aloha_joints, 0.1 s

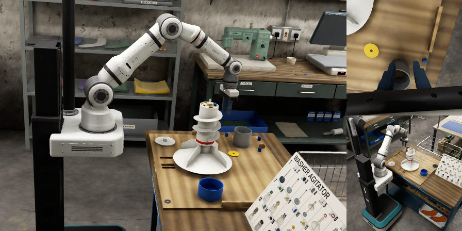R joints -12 41 84 0 56 0, 662 124 183, -1 0 -100, -20 98 0, 31. Torso joints 513. Base. Camera 88 -1752 917, 16 91 -37, 99 -13 9
[-0.202, 0.707, 1.458, 0.003, 0.982, 0.002, 0.29, 0.513, 0.000, 0.000, 0.000]

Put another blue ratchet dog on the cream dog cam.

[-0.256, 0.838, 1.347, 0.006, 0.958, 0.010, 0.29, 0.513, 0.000, 0.000, 0.000]
